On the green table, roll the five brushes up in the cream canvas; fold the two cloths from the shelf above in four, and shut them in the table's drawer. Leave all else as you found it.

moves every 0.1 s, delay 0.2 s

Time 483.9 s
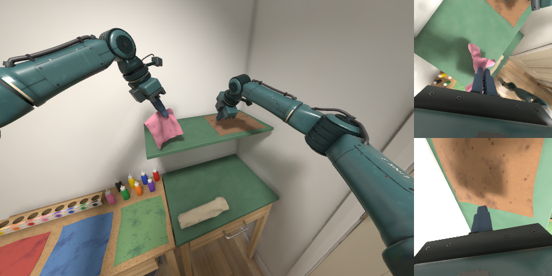C531 R513565405473580553530559425000e572539318 L461545364531591529568501427004e410522287 E488530

L495500492499517500500
L495499492500516500500e498500499
L496500493500515500500e498499498
L496499494500512500500
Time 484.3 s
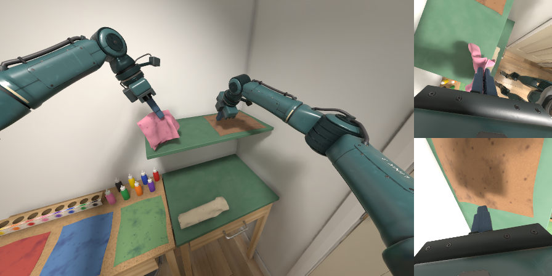C531 R513565405473580553530559425000e572539318 L459544361537591521549500413004e409523287 E488530

L497500496500508500500
L499500498500504500500
hold
hold
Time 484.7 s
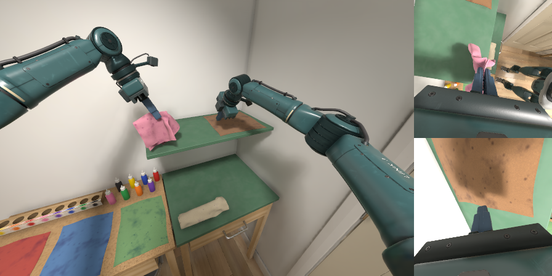C531 R513566405473580553530559425000e572539318 L458544359539591516537500407004e409523286 E488530

hold
hold
hold
hold
hold
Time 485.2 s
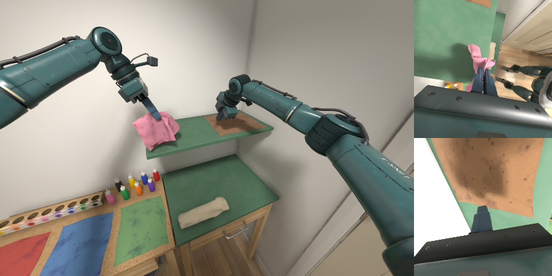C531 R513566405473580553530559425000e572539318 L458544359539591516537500407004e409523287 E488530

L502501499
L503501498
L506502496
L508503494
L510504493
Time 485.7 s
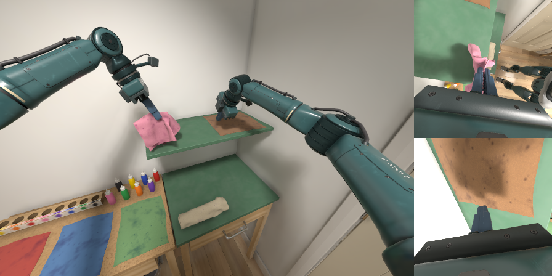C531 R513566405473580553530559425000e572539318 L459545358539591516537500407004e408524286 E488530

L510504492
L510505493
L508506494
L505509497501500500500
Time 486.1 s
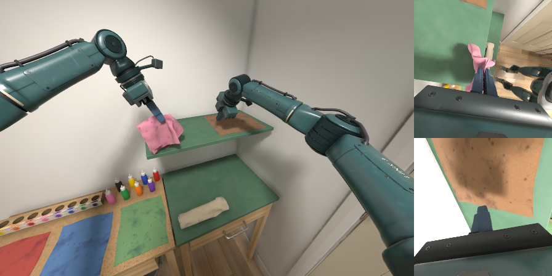C531 R513566405473580553530559425000e572539318 L463546355539591516537500407004e407525286 E488530

L503511499
L502512500502500501500
L502513500502500501500
L501513501502500501500
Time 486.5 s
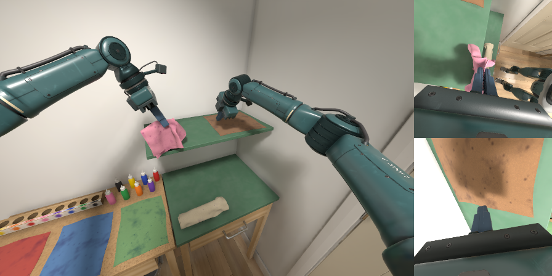C531 R513566405473580553530559425000e572539318 L465550354539590517537501407004e406527286 E488530

L499513503503500501500
L498512506504500502500
L497512508505500502500
L496511511506500502500
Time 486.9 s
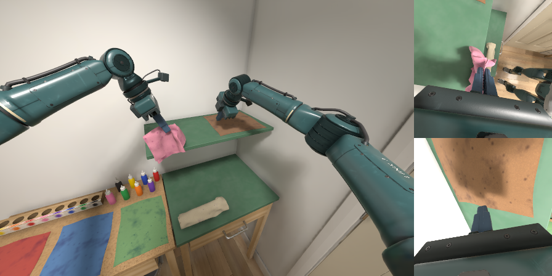C531 R513566405473580553530559425000e572539318 L465555355538590521538505408004e404529285 E488530

L495510513507500503500
L495510513507500503500
L495510512506500503500e498501499
L495511512506500502500
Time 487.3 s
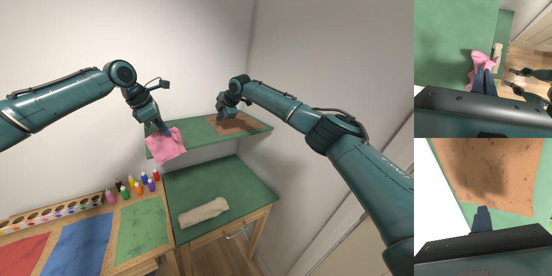C531 R513566405473580553530559425000e572539318 L464560359534590528537514408004e403532285 E488530

L495510513506500502500
L494511512506500502500
L495510512506500502500
L495510511506500502500
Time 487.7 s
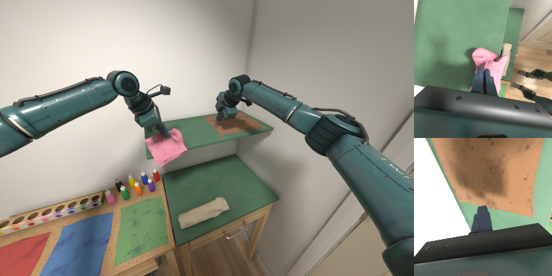C531 R513566405473580553530559425000e572539318 L461565365531588536536524410004e402534285 E488530

L496509510505500503500
L497507508504500502500
L498505506503500501500
hold
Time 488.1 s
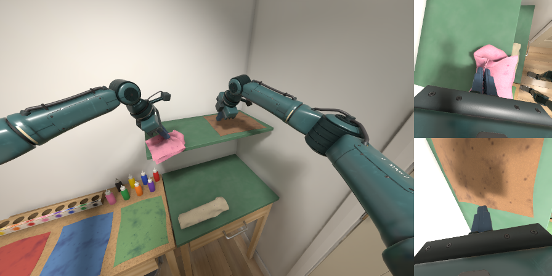C531 R513566405473580553530559425000e572539318 L459569369528586543536532412004e402536285 E488530

hold
hold
L501500499500500500490
L502500497
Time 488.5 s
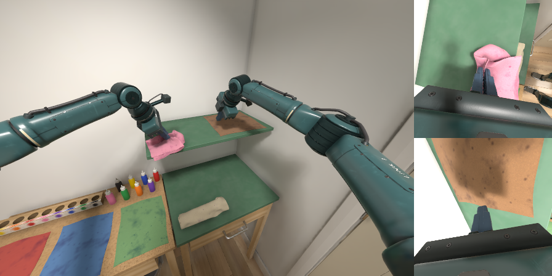C531 R513566405473580553530559425000e572539318 L459570370528585545535534413004e401537285 E488530

L502501494
L502501493500500500510
L502501494500500501504
L502500495499500501509
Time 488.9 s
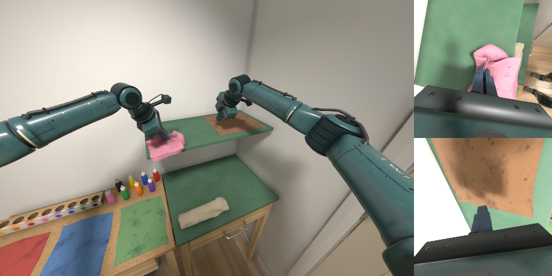C531 R513566405473580553530559425000e572539318 L460570368528585545535534413009e400537285 E488530

hold
L501499499500500500512
L500499500
hold
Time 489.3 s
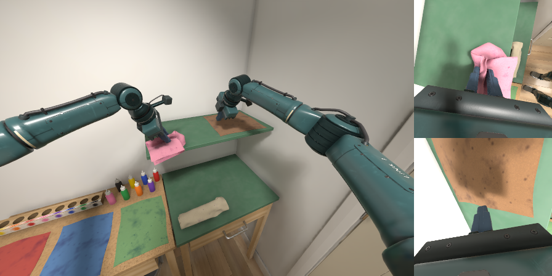C531 R513566405473580553530559425000e572539318 L460570367527586544535534413022e400536285 E488530

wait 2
R499499498 L500498499
R499498495501499500510 L499495498501500500503
R498497491502499501508 L498491497
R497496487503499502512 L497488496502500501503
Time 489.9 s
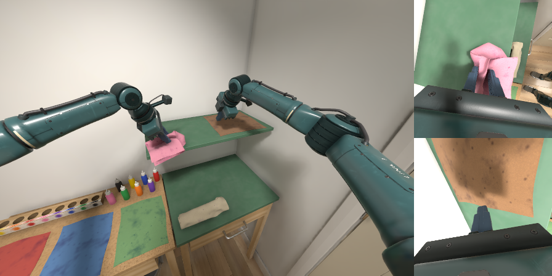C531 R512566405473580553530559425000e573539318 L460569367527585545535534413024e400536284 E488530

R496495485503499502500 L497486495502500502500
R496495485503499503506 L496486495502499502500e496489495
R495495483504499503500 L495486495503499501500
R494496481504499503505 L496487494504500502505
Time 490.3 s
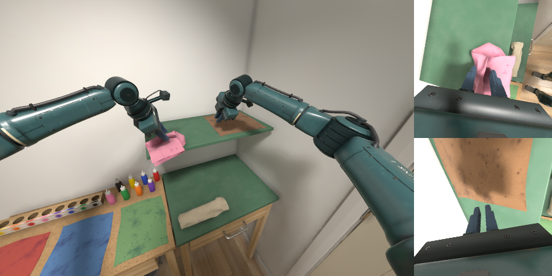C531 R511564400470578555530563428012e578540317 L459565365526585547535537414030e398534283 E488530

R491496478505499503500 L497491491506500503500
R488496476506499503506e516500493 L497495488508499505503
R486497473506498504500 L497500486510498506500
R485497471506498504505 L497502484512498508504
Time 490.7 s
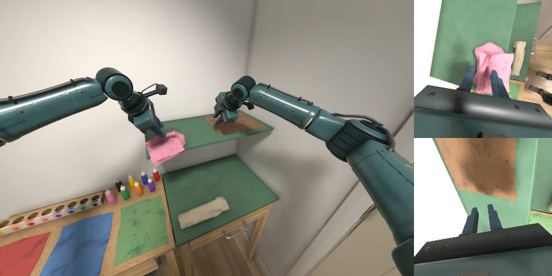C531 R508562391466572561527570434027e586542313 L457560362522582553534545417038e394530279 E488530

R486498471506498504500 L498504483513498508500
R485497472507498504505 L498503483514498508503
R486498472507499505500 L498504483514498508500
R485501472507498505504 L498503483514498508503
